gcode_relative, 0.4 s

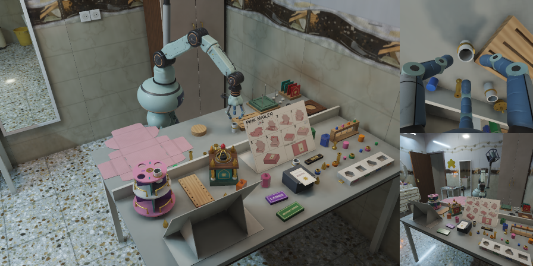R 521 -285 121, -1 1 -100, 75 67 0, 49, tips 0 -32 147, 28 16 147, -28 16 147. Base. Camera 795 -2160 1271, -22 80 -56, 97 23 -4

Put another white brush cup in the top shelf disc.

G91 G1 X0.0 Y-1.4 Z-25.0 A0.0 B0.0 C0.4 S48.6
